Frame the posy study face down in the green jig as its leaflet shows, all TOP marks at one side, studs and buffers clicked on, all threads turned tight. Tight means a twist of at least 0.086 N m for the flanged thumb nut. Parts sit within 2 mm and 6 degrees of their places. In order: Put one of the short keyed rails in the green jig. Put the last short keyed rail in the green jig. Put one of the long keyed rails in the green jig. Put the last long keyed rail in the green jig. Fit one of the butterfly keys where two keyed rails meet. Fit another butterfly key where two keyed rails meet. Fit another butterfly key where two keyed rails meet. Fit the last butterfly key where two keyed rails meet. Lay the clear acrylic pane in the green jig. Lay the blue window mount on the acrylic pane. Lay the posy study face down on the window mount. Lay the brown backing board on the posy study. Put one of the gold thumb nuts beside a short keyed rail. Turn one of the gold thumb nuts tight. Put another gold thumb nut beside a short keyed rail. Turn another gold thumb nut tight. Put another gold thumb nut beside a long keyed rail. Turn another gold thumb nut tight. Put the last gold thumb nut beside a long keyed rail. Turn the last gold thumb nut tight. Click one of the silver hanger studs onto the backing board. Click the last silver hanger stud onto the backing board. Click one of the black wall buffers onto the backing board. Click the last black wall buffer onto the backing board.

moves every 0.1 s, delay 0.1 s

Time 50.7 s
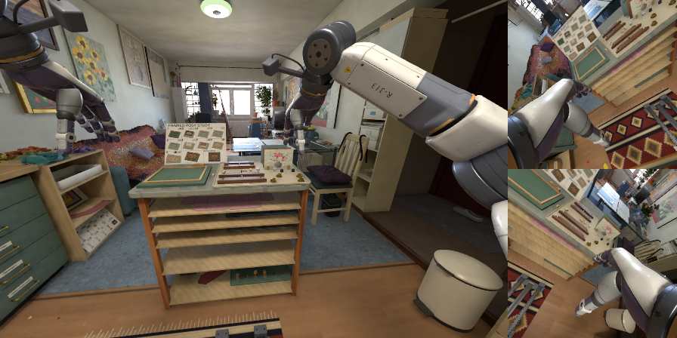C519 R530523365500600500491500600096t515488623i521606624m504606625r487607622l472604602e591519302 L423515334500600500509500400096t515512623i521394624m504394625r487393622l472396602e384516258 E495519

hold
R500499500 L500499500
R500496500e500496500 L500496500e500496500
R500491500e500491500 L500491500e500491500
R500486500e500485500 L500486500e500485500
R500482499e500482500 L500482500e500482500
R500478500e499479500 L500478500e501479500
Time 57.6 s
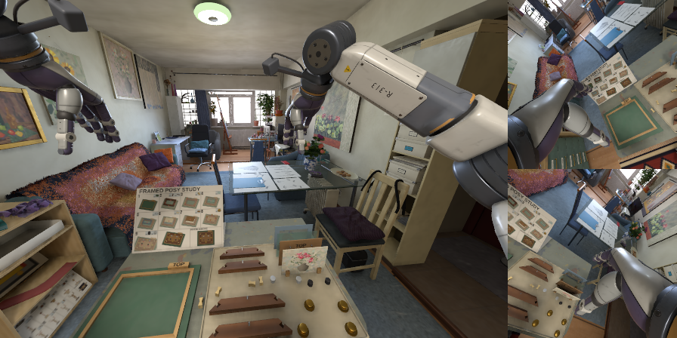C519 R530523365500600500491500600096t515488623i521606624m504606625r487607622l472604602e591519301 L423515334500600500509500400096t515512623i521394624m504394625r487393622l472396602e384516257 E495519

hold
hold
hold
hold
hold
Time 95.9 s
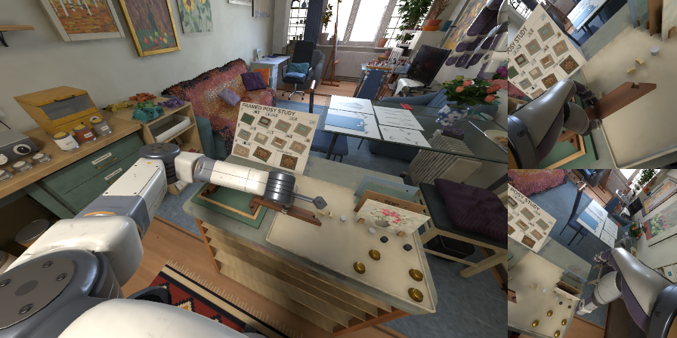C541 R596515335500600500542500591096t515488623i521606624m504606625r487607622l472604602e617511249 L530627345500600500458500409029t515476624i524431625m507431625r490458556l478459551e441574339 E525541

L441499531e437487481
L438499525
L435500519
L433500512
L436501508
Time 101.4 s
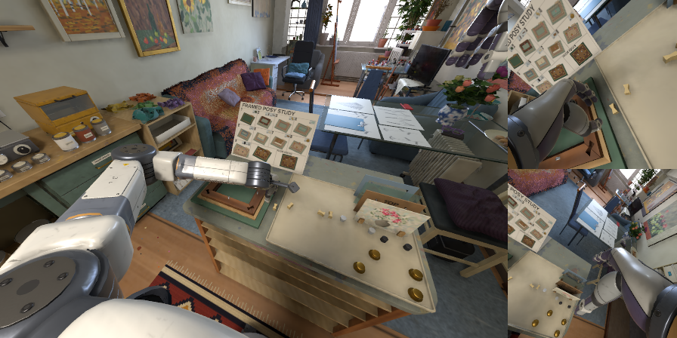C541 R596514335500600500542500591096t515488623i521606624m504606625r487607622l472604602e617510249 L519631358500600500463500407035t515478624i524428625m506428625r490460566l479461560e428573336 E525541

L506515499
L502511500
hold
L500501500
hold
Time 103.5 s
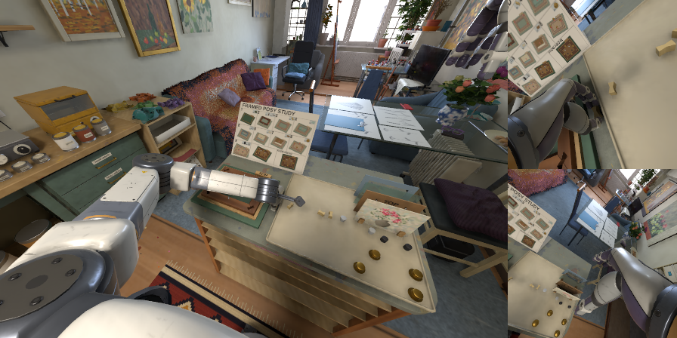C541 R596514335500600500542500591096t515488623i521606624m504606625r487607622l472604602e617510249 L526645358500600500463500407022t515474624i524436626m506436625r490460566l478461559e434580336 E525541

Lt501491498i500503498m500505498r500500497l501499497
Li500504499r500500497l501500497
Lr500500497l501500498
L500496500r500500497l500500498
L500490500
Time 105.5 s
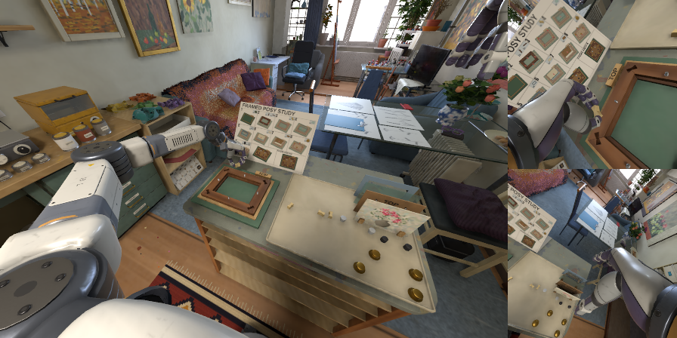C541 R596514335500600500542500591096t515488623i521606624m504606625r487607622l472604602e617510249 L481627405500600500413500451021t515472624i524436625m506436625r490457556l478458551e412567330 E525541

L470513508500512500500
L485516504
L494515502500503500500t500492498i499504499m500505498
L498510500
hold
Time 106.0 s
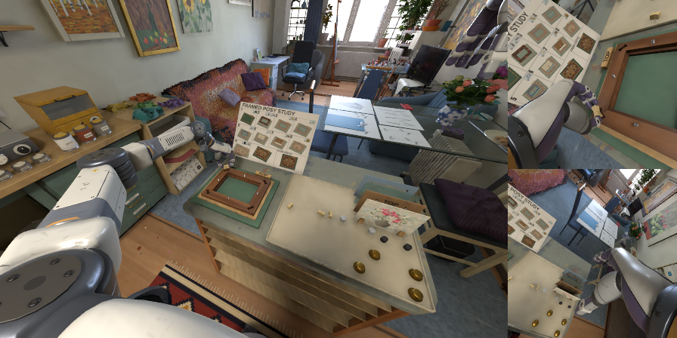C541 R596515335500600500542500591096t515488623i521606624m504606625r487607622l472604602e617510249 L469633408501600500407501464021t515472624i524436625m506436625r490457556l478458551e413572330 E525541

hold
hold
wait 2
L500502501500501500500
L500505501500502500500
L501507501500502500500
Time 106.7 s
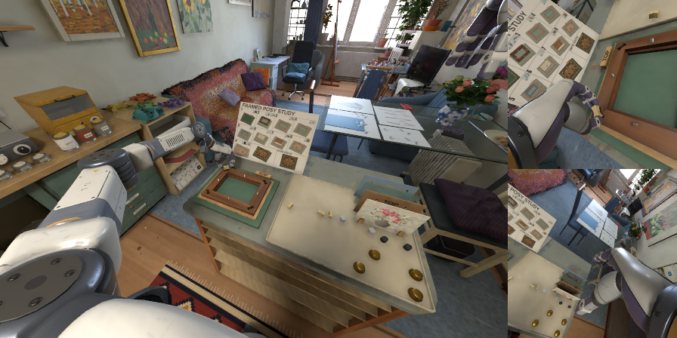C541 R596515335500600500542500591096t515488623i521606624m504606625r487607622l472604602e617510249 L469634408501600500406500465021t515472624i523436625m506436625r490457556l478458551e413572330 E525541

L500508500500502500500
L500506500
L500504500e501498501
L500502500
hold
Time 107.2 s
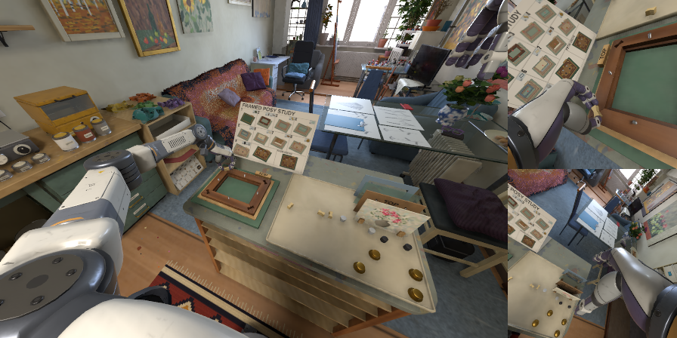C541 R596515335500600500542500591096t515488623i521606624m504606625r487607622l472604602e617510249 L469637409501600500406501467021t515472624i523436625m506436625r490457556l478458551e415573330 E525541

hold
hold
Lt500496499i500502500m500502499
Lt499500500i500501500m500501500
Lt500502500i500498500m500498500
Lt500504500i500496500m500496500
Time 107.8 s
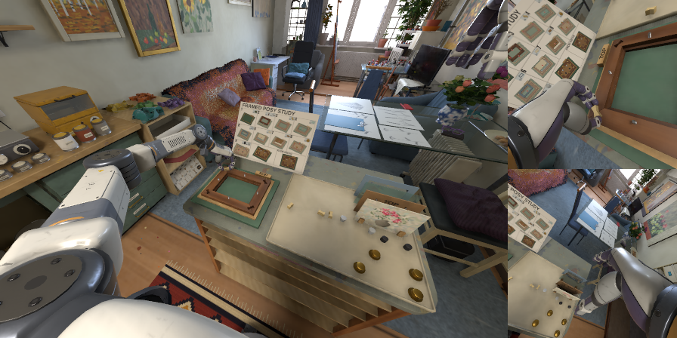C541 R596514335500600500542500591096t515488623i521606624m504606625r487607622l472604602e617510249 L469637409501600500406501467022t515473624i524436625m506436625r490457556l478458551e415573330 E525541

hold
Lt500501500m500496500r500501501l500501501
Li500498500m500497500r500501502
Lr500502506l501502505
Lt500501500r500501504l501501504
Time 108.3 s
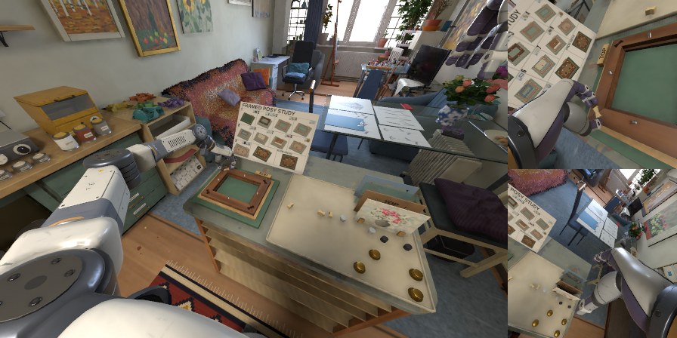C541 R596514335500600500542500591096t515488623i521606624m504606625r487607622l472604602e617510249 L469637409501600500406501467030t515476624i524431625m506431625r490457557l478459551e415573330 E525541

Lt500501500i500499500r500502506
Lr500501505l500500502
hold
Ll500500502
L500499500r500500501l500500502
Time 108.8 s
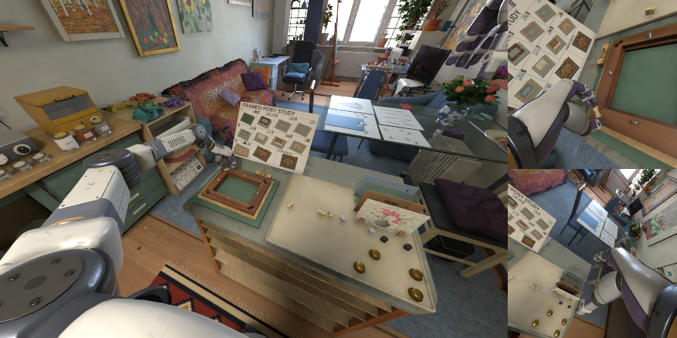C541 R596514335500600500542500591096t515488623i521606624m504606625r487607622l472604602e617510249 L469637409501600500406501467032t515477624i524430625m506430625r490460564l479460556e415573330 E525541

L500493500
L502486500500501500500l500500502
L512480499500505500500
L525478496500509500500t500496500i500504500m500504500
L544484494500516500500
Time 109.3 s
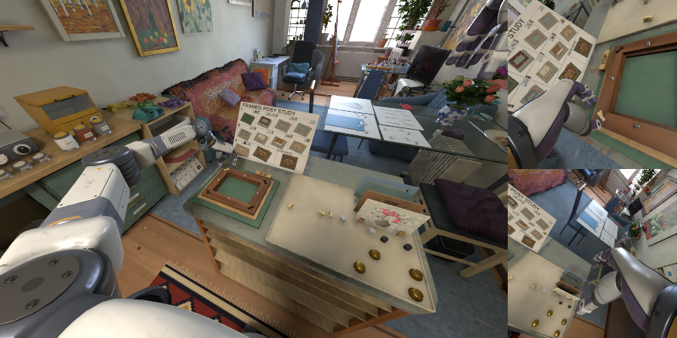C541 R596514335500600500542500591096t515488623i521606624m504606625r487607622l472604602e617510249 L473631408501600500404501471032t515477624i524430625m506430625r490460566l478461559e415571331 E525541

L559492491500521500500t500499500i500501500m500501500
L567499485500525501500t500496500i500501500m500501500l501500499e548502517
L567500479500526501500t500499500i500501500l501500500e549500515
L564501471500526500500t500497500i500502500m500502500e543502510
L561501463500526500500t500501500i500499500m500499500e538502507
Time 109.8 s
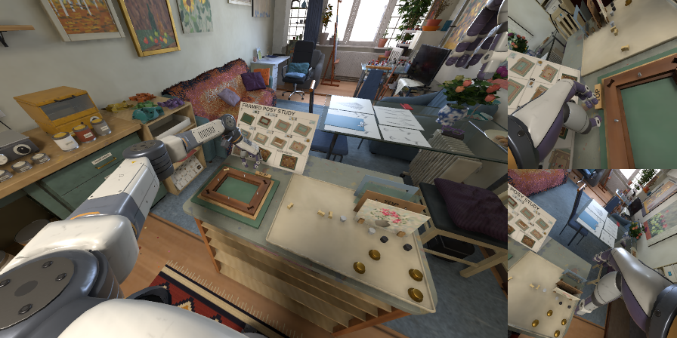C541 R596515335500600500542500591096t515488623i521606624m504606625r487607622l472604602e617510249 L503628401500600500401500511023t515472624i524434625m506434625r490460566l479461559e434571338 E525541

L556502456500526500500t500496499i500502499m500502499e531503504
L552501452500525500500t500501500i500501500m500501500e526503502
L547502447500524500500m500501500e521504501
L543502443500523500500t500502501i500499501m500499501e518504500
L537504445499520500500e516504499
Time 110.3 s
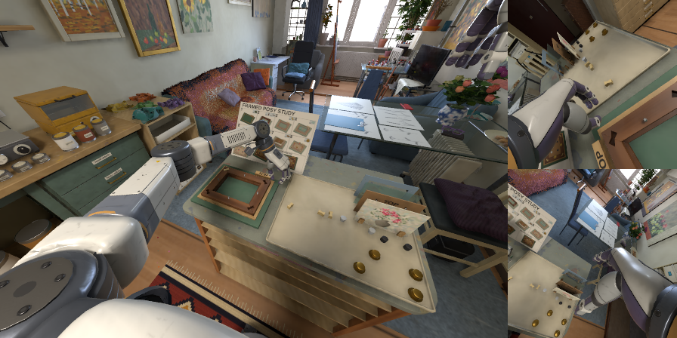C541 R596515335500600500542500591096t515488623i521606624m504606625r487607622l472604602e617510249 L530629377500600501415499553022t515472624i524435625m506435625r490460566l479461559e449573340 E525541

L530507452499517500500
L521512466499512500500
L512516481500507500500
L505516492
L501512498
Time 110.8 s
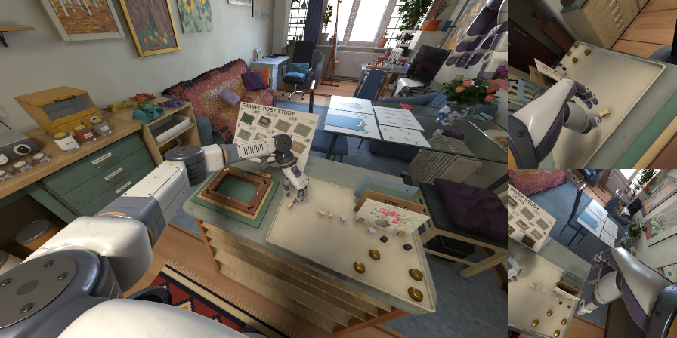C541 R596514335500600500542500591096t515488623i521606624m504606625r487607622l472604602e617510249 L541633359499600500429499570023t515472625i524434626m506434626r490460566l479461559e457576340 E525541

L500506500
hold
hold
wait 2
L500504500
L500509500
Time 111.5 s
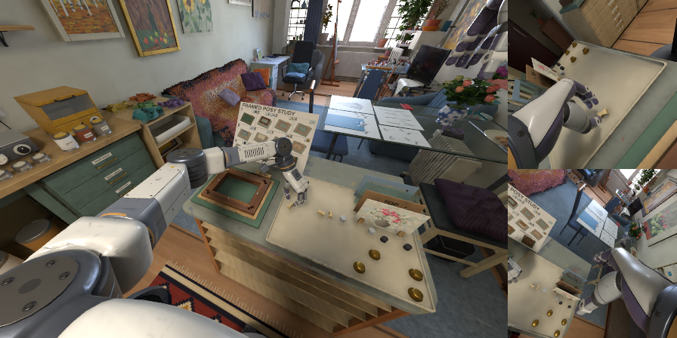C541 R596514335500600500542500591096t515488623i521606624m504606625r487607622l472604602e617510249 L542636358500600500429499571023t515472625i524434626m506434626r490460566l479461559e458578339 E525541

L500514499
L500516499t500494500i500506500m500506500
L500514499
L500510500t500494500i500506500m500506500
Lt500495500i500506500m500506500
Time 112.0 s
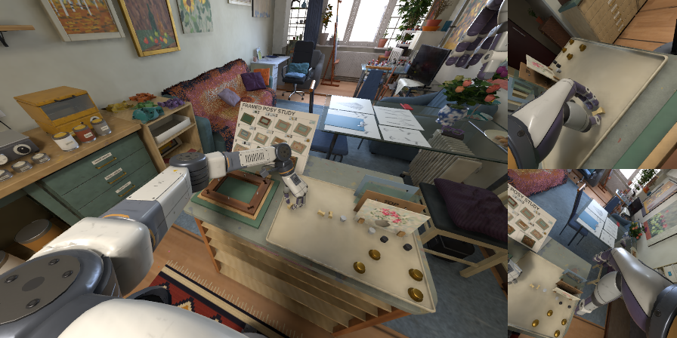C541 R596514335500600500542500591096t515488623i521606624m504606625r487607622l472604602e617510249 L542643358500600500429500571015t515468625i524438626m506438626r490460566l479461559e458581338 E525541

Lt500495500i500506500m500506500
Lt500497500i500507500m500506500
Lt500495499i499503499m500502499
Lt501490496i499504498m500503497r500500498l500500498
Lt502484494i499505497m499505496r500500497
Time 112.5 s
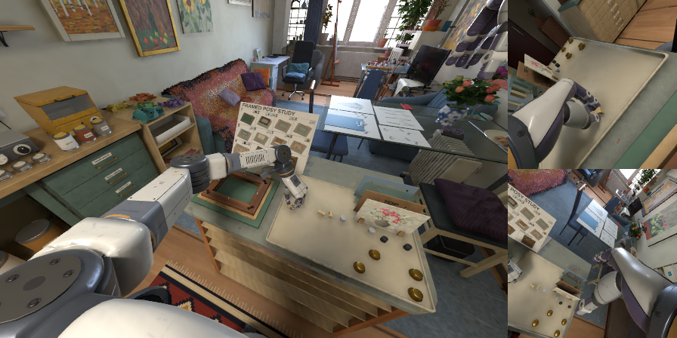C541 R596514335500600500542500591096t515488623i521606624m504606625r487607622l472604602e617510249 L542644358500600500429500571007t515466626i524444627m506444627r490460566l479461559e459581338 E525541

Li499506497m499506496l500500497
Li498507498m499508497r500500497
Lt501487496r500500497l501500498
Li498508497l501499498
Li499508497r499500497l500499498
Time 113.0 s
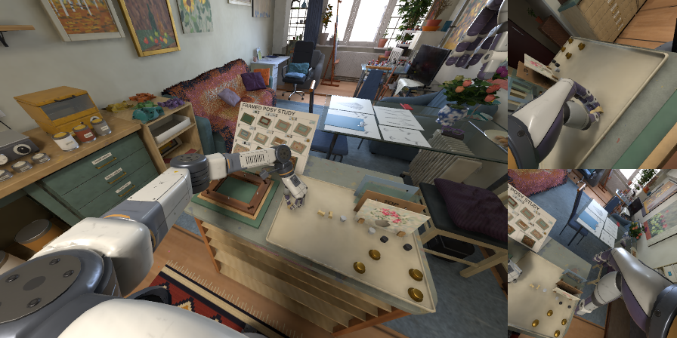C541 R596514335500600500542500591096t515488623i521606624m504606625r487607622l472604602e617510249 L542644358500600500429499571005t515464624i523443626m506443626r491460562l479460556e459581338 E525541

L500497500
L500490500i499506498r500499497l500500498
L499480501500499499500
L498470502500498499500m500507497r500499498l500499498e491484505
L493466507500492500500
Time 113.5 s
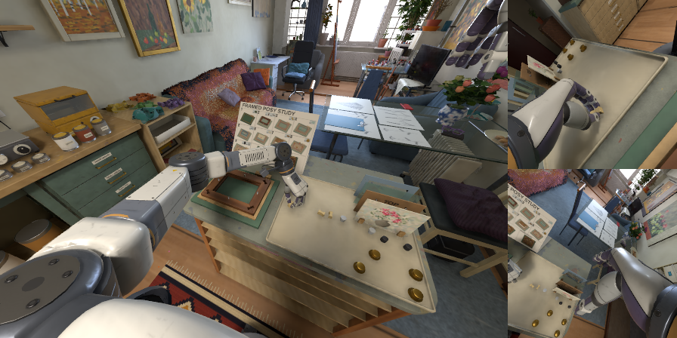C541 R596514335500600500542500591096t515488623i521606624m504606625r487607622l472604602e617510249 L542640358500600500429500570005t515464624i524444626m506444626r490459558l479460553e457580339 E525541

L487470515499483500500
L479480526499472500500r500499499l500499499
L472489535500463500500
L467495539500458500500e455489496
L466497540500455500500
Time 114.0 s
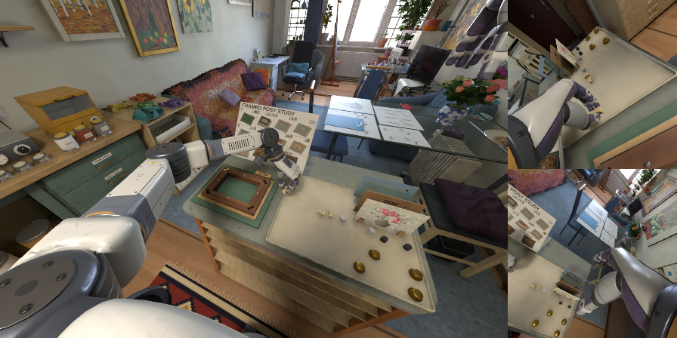C541 R596515335500600500542500591096t515488623i521606624m504606625r487607622l472604602e617510249 L534627368500600500408500540005t515464624i523444626m506443626r490458556l478458551e443573340 E525541

L468499538500457500500
L472503534500462500500
L478508526500471500500
L486514517500481500500
L494516508500491500500
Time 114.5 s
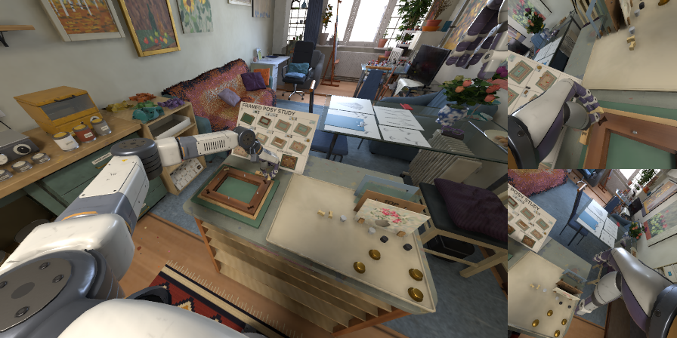C541 R596514335500600500542500591096t515488623i521606624m504606625r487607622l472604602e617510249 L520627385500600500403500476005t515464624i523444626m506443626r490458556l478458551e428569337 E525541

L498514503501497500500
L500509500
hold
hold
hold
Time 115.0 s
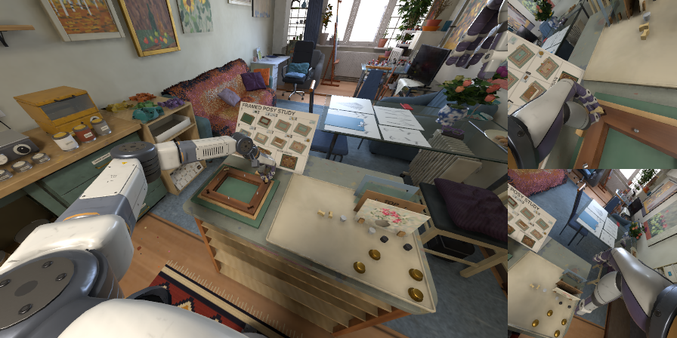C541 R596514335500600500542500591096t515488623i521606624m504606625r487607622l472604602e617510249 L517634388500600500406500465005t515464624i523444626m506443626r490458556l478458551e427571336 E525541

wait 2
L499502500500499500500
L499504499e499497500
L498507499500499500500
L499507500500499500500
L499507500
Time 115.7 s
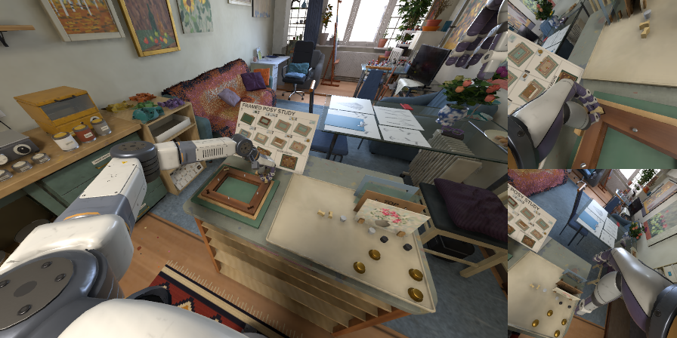C541 R596514335500600500542500591096t515488623i521606624m504606625r487607622l472604602e617510249 L517635388500600500407500464005t515464624i523444626m506443626r490458556l478458551e427570336 E525541

L500504500500499500500
L500502500
hold
hold
Lt501493498i500503499m500504498
Lt500501500i500501500m500501500
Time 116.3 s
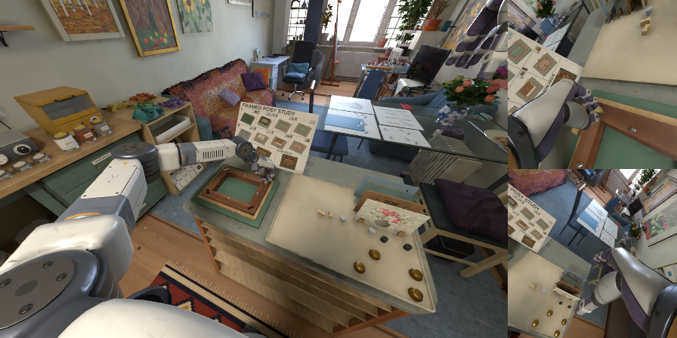C541 R596514335500600500542500591096t515488623i521606624m504606625r487607622l472604602e617510249 L516637388500600500407500463005t515464624i523444626m506443626r490458556l478458551e427571336 E525541

Lt500502500i500498500m500498500
Lt500504500i500496500m500496500
Lt500506500i500491500m500492500r500501502l500501501
Lt500505500i500493500m500494500r500503503l501502504
Lt500502500i500496500r500501506l500501503
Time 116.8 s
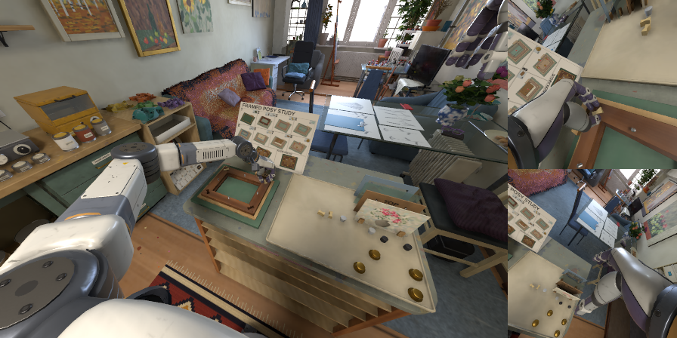C541 R596514335500600500542500591096t515488623i521606624m504606625r487607622l472604602e617510249 L516637388500600500407500463018t515470625i524437626m507437626r490459557l478458552e427571336 E525541

Ll501502505
Lt500499500i500501500r500501503l500500503
Lm500501500r500500502l500500503
Lr500500502l500500502
Lr500500502
Lr500500502
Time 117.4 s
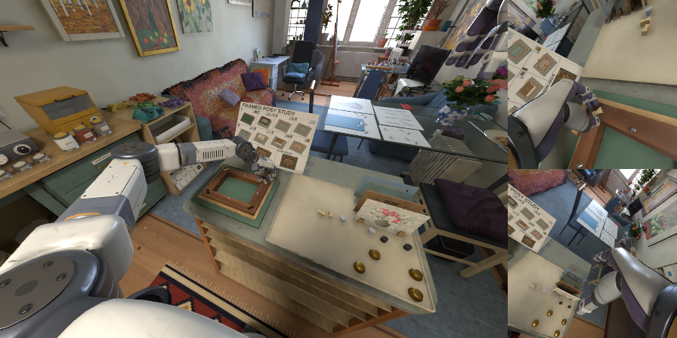C541 R596514335500600500542500591096t515488623i521606624m504606625r487607622l472604602e617510249 L516637388500600500407500463019t515471625i524436626m507436626r490460564l478460558e427571336 E525541

L500499500l500501501
L500494500r500499501
L501488499
L507482495500498500500
L516479489500496500500t500502500i500498500m500498500
L529483480500492500500l501500500
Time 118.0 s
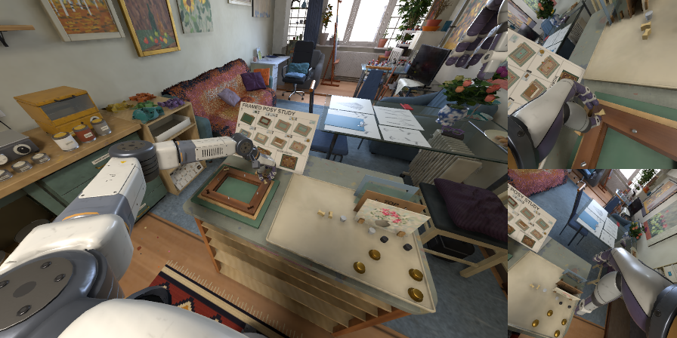C541 R596514335500600500542500591096t515488623i521606624m504606625r487607622l472604602e617510249 L517633387500600500408500462019t515471625i524436626m507436626r491460566l478461559e426569336 E525541

L540490473500489500500
L548496467500487500500
L553500464500485500500e538499509
L554502462500484500500
L555502462500485500500
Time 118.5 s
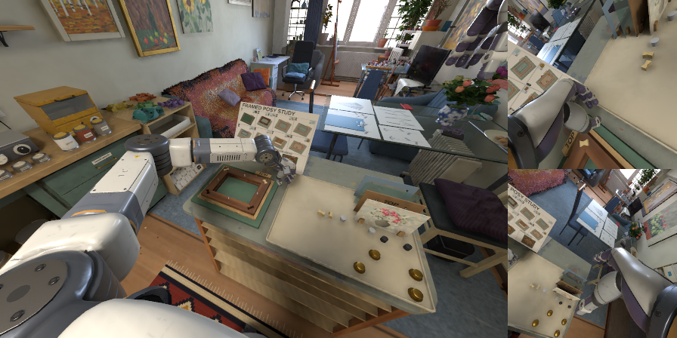C541 R596514335500600500542500591096t515488623i521606624m504606625r487607622l472604602e617510249 L538628373500600500417500445023t515472625i524434626m507434626r491459566l479461559e438567340 E525541

L554501463500485500500
L553502464500485500500e557507498
L546505468500487500500e553506495
L537509474500489500500e543507493
L523514484500493500500
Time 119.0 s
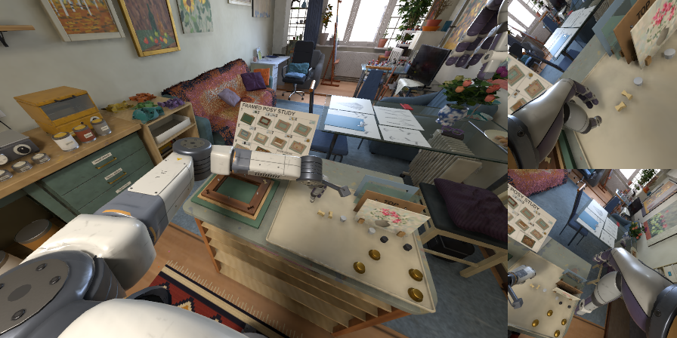C541 R596514335500600500542500591096t515488623i521606624m504606625r487607622l472604602e617510249 L565629354500600500434500425023t515473625i524434626m507434626r491459566l479461559e465571340 E525541

L512516492500496500500
L504514497
L501511499
hold
hold
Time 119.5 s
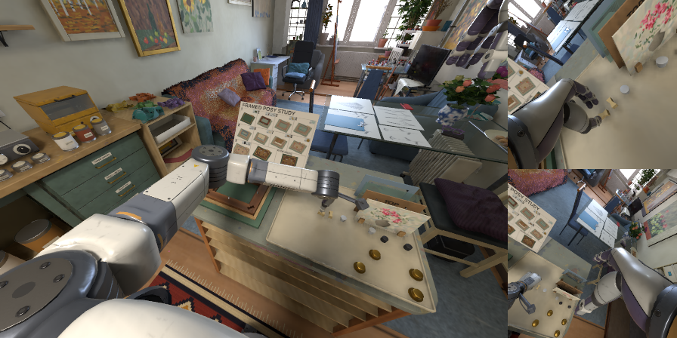C541 R596514335500600500542500591096t515488623i521606624m504606625r487607622l472604602e617510249 L571635350500600500439500420023t515473625i524434626m507434626r491459566l479461559e474575338 E525541

L500500500
hold
hold
L500504500
L500509499
L500515499
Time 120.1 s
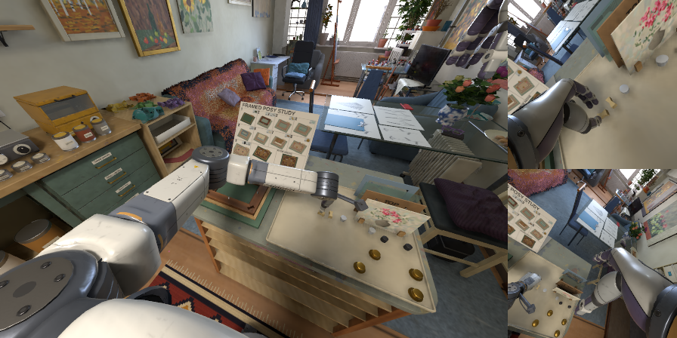C541 R596514335500600500542500591096t515488623i521606624m504606625r487607622l472604602e617510249 L571637350500600500439500421023t515473625i524434626m507434626r491459566l479461559e474575338 E525541

L500517500t500493500i500507500m500506500
L500514500
L500509500i500507499m500507499
L500504500t500494499i500507499m500507499
Lt500495500i500506500m500506500
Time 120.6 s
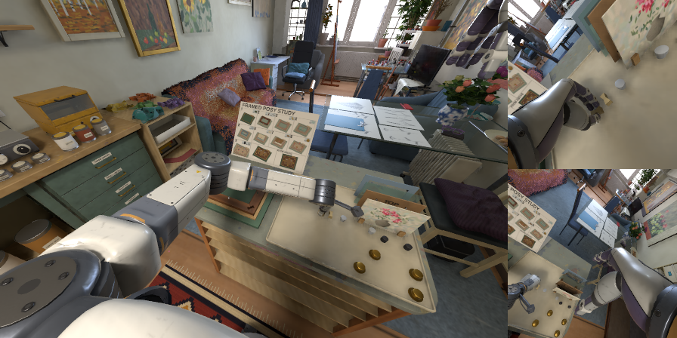C541 R596514335500600500542500591096t515488623i521606624m504606625r487607622l472604602e617510249 L571644350500600500439500421009t515466625i524442625m507441626r491459566l479461559e474579336 E525541

L500500500t500499500i500502500m500501500
Lt501494498i499501499m499502498
Lt501488496i499503498m499504497r499500497l500500498
Lt502485495i499505498m499506497
Lt501487495r500500497l501500497
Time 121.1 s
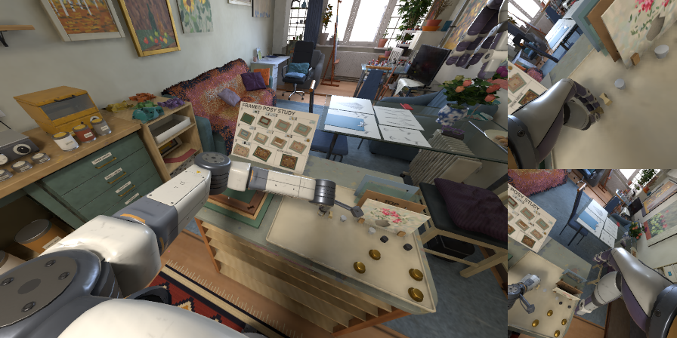C541 R596514335500600500542500591096t515488623i521606624m504606625r487607622l472604602e617510249 L571644349500600500439500421006t515464624i524443625m506443625r490459564l479461558e474580336 E525541

Lt501487496i498507498m500507497r500500497
Li498507497l501499497
Lr500500497
hold
L500496500i499506498r500499497l500500498
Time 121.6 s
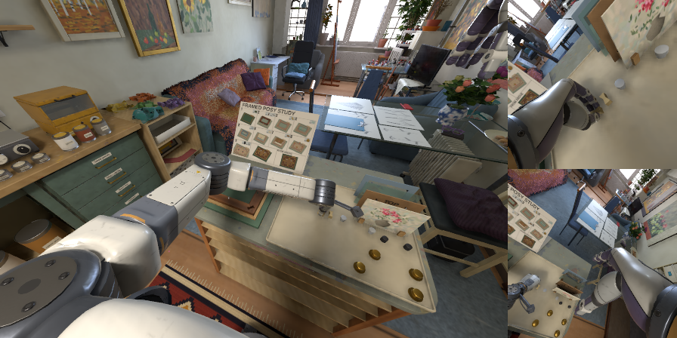C541 R596514335500600500542500591096t515488623i521606624m504606625r487607622l472604602e617510249 L571644350500600500439500421005t515464624i523444625m507443625r490460560l479460554e474580336 E525541

L500490500
L499480501e498487504
L497469502r500499498l500499499e495481506
L490466508500502500500e486479508
L479471517500504500500e473481509
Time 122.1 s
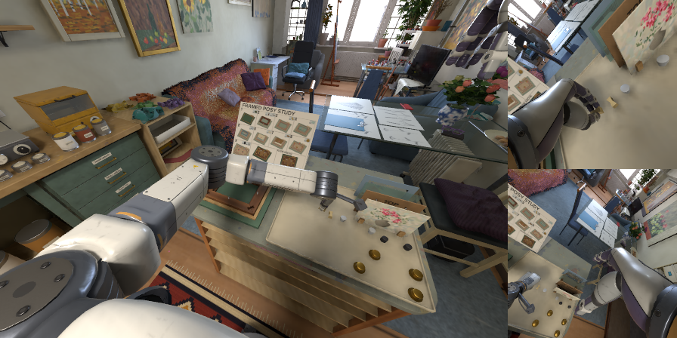C541 R596514335500600500542500591096t515488623i521606624m504606625r487607622l472604602e617510249 L570634350500600500439500421005t515464624i523444625m507443625r490458557l479459552e473575338 E525541

L465481527499506500500r499499499l500499499
L453490534499508500500
L445497537500509500500
L441500535500509500500e442492499
L439500529500509500500e442490495
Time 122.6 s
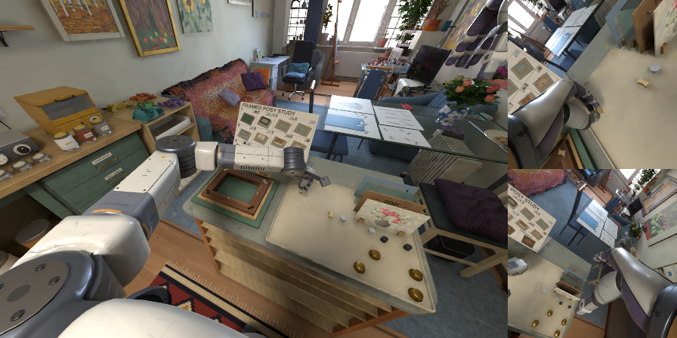C541 R596514335500600500542500591096t515488623i521606624m504606625r487607622l472604602e617510249 L549627365500600500429500429005t515464624i523444625m507443625r490458556l478458551e452569341 E525541

L436499525500509500500
L434499520499510500500
L431499517499510500500
L430499512500509500500
L429499508500509500500e446490473
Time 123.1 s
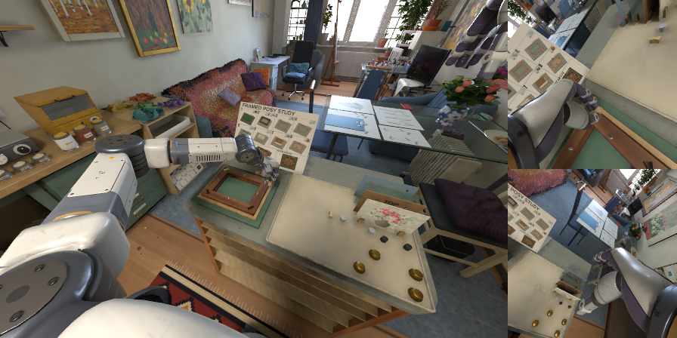C541 R596514335500600500542500591096t515488623i521606624m504606625r487607622l472604602e617510249 L519627376500600500419500441005t515464624i523444625m507443625r490458556l478458551e422565335 E525541

L428499503500509500500
L428499500500509500500
L428500496499509500500
L428500493499509500500
L433501491500508500500
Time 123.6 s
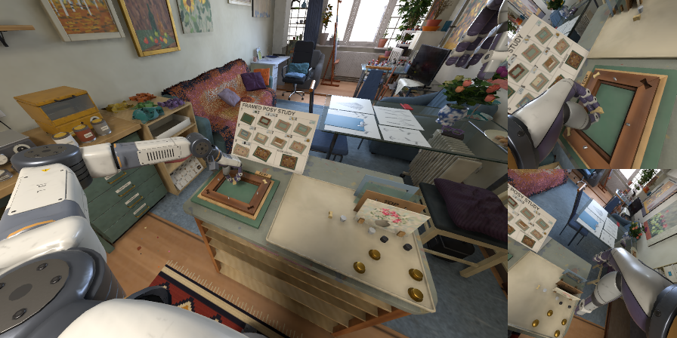C541 R596514335500600500542500591096t515488623i521606624m504606625r487607622l472604602e617510249 L478627377501600500411500455005t515464624i523444625m507443625r490458556l478458551e396562319 E525541

L440504490500507501500
L454509492500505501500
L472514495500503500500
L486517498499502500500
L495514500
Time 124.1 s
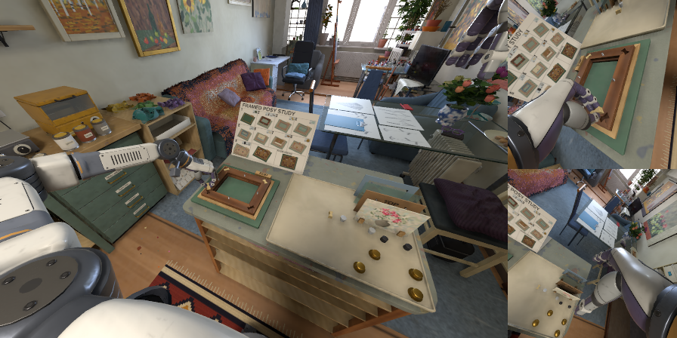C541 R596514335500600500542500591096t515488623i521606624m504606625r487607622l472604602e617510249 L455631373501600500407501463005t515464624i523444625m507443625r490458556l478458551e384559305 E525541

L499509500
hold
hold
hold
hold
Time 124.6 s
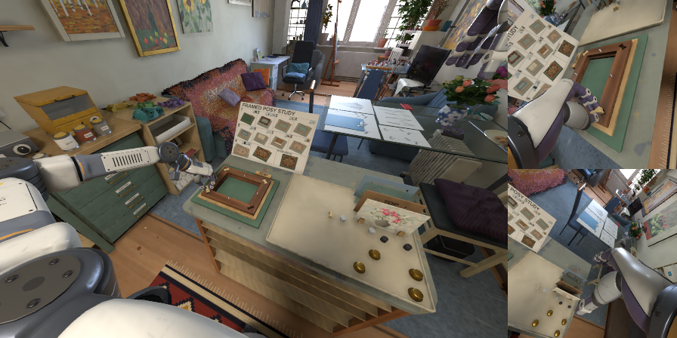C541 R596514335500600500542500591096t515488623i521606624m504606625r487607622l472604602e617510249 L454634373500600500407500464005t515464624i523444625m507443625r490458556l478458551e384560305 E525541

hold
L500502500500499500500
L500504500500498500500
L499507500
L499507500500499500500
L499506500500499500500
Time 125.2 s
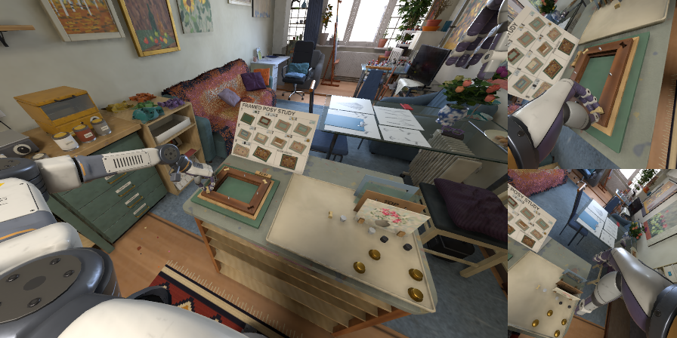C541 R596514335500600500542500591096t515488623i521606624m504606625r487607622l472604602e617510249 L453636373500600500407500462005t515464624i523444625m507443625r490458556l478458551e384560305 E525541

L500504500
hold
hold
hold
Lt500494498i500503499m500504499
Lt501500500i500501500m500501500
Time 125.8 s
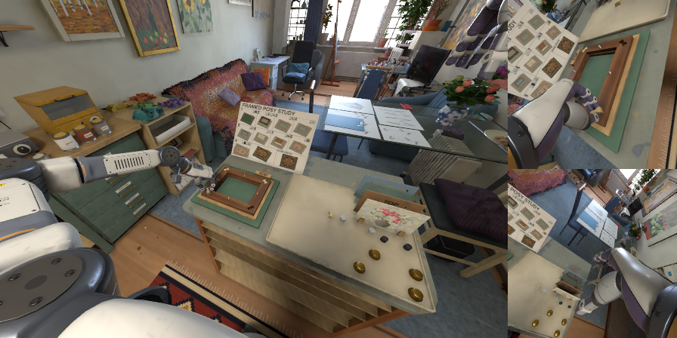C541 R596514335500600500542500591096t515488623i521606624m504606625r487607622l472604602e617510249 L453637373500600500408500461005t515464624i523444625m507443625r490458556l478458551e384561305 E525541

Lt500502500i500498500m500498500
Lt500504500i500496500m500496500
Lt500505500i500493500m500493500r500501502l500501501
Lm500495500r501503503l500500503
Lt500502500r500502506l500501503
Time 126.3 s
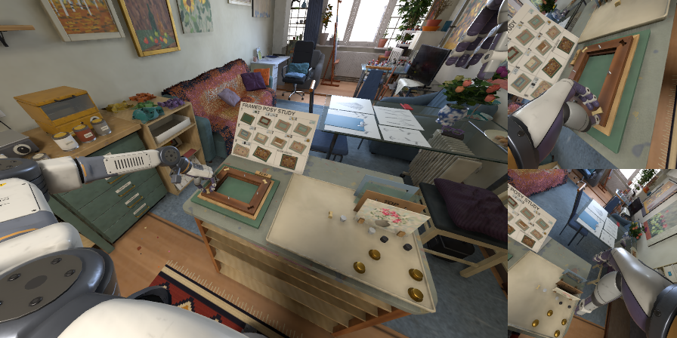C541 R596514335500600500542500591096t515488623i521606624m504606625r487607622l472604602e617510249 L453637373500600500408500461014t515468625i524440625m507439626r490458556l478458551e384561305 E525541

Lr500501504l501502506
Lr500500503
Lr500500502l500500503
Lr500500502l500500502
Lr500500502
Lr500500502
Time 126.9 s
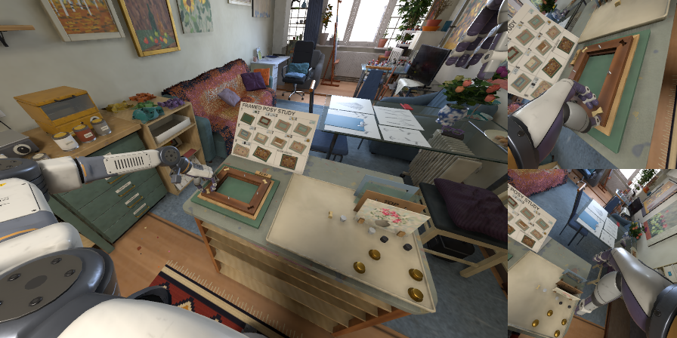C541 R596514335500600500542500591096t515488623i521606624m504606625r487607622l472604602e617510249 L453637373500600500408500461019t515470625i524436626m507436626r490460564l478461559e384561305 E525541

L500499500r500500502
L500494500
L502487500
L510481498500502500500
L521478496500504500500t500502500i500498500m499498500
L538483492500507500500
